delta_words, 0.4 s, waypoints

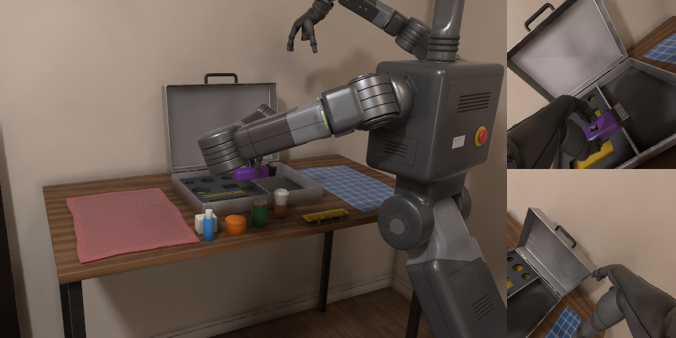R 170 72 1612, 0 100 0, -64 0 77, 96, tips 15 -12 123, 23 106 124, 6 106 125, -10 40 66, -22 39 60. L 16 435 1389, 1 99 12, 43 11 -90, 30, tips 15 -24 124, 24 -69 126, 6 -69 125, -10 -42 56, -22 -42 51. Base. Camera 560, 1 30 95, 100 -4 0

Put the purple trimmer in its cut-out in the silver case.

R left 1 up 1 near 1 tipaway 0t500500500i499500500m499500500r500500500l500500500 L left 66 down 28 near 39 tipaway 3 ccw 1 close 15t502477493i498512497m499510497r499501501l500500500
